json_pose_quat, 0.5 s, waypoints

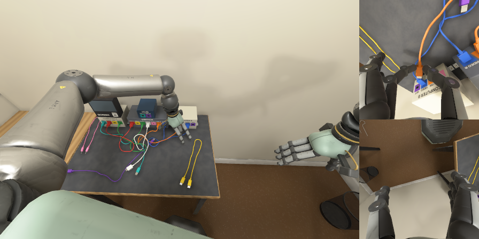R 424 -331 275, 0 0 -100, 0 100 0, 126, tips 0 -75 145, 23 74 147, 0 74 147, -23 74 147. L 576 152 87, 7 -12 -99, 60 80 -5, 10, tips 0 16 144, 23 -77 145, 0 -12 146, -23 -87 142. Base. Camera 131 19 702, 64 17 -75, 25 -97 0
{"right": {"position": [0.424, -0.331, 0.275], "rotation": [0.001, 0.000, -1.000, 0.000], "gripper": 0.126, "thumb": [0.000, -0.075, 0.145], "index": [0.023, 0.074, 0.147], "middle": [0.000, 0.074, 0.147], "ring": [-0.023, 0.074, 0.147]}, "left": {"position": [0.576, 0.152, 0.087], "rotation": [0.050, 0.312, 0.948, -0.044], "gripper": 0.010, "thumb": [0.000, 0.016, 0.144], "index": [0.023, -0.077, 0.145], "middle": [0.000, -0.012, 0.146], "ring": [-0.023, -0.087, 0.142]}, "base": [0.000, 0.000, 0.000]}

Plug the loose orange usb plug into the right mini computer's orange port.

{"right": {"rotation": [0.000, 0.000, -1.000, 0.000]}, "left": {"position": [0.607, 0.133, 0.060], "rotation": [0.033, -0.035, 0.998, -0.046], "gripper": 0.000, "thumb": [0.000, -0.003, 0.135], "middle": [0.000, 0.015, 0.131], "ring": [-0.023, -0.088, 0.141]}}
